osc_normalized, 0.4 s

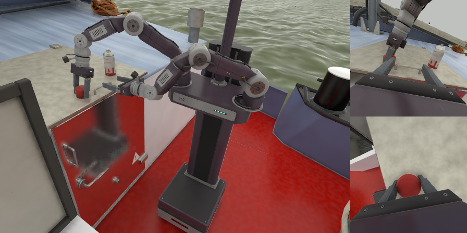R 380 -583 1066, 25 -1 -97, -4 -100 0, 64. L 286 -451 1135, -4 -99 -10, -100 4 0, 88. Camera 1015 272 1639, -74 -36 -58, -48 87 7

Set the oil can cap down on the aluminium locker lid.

[0.000, 0.000, 0.000, 0.003, 0.002, 0.000, -0.60, 0.000, 0.000, 0.000, 0.000, 0.000, 0.000, -0.60]
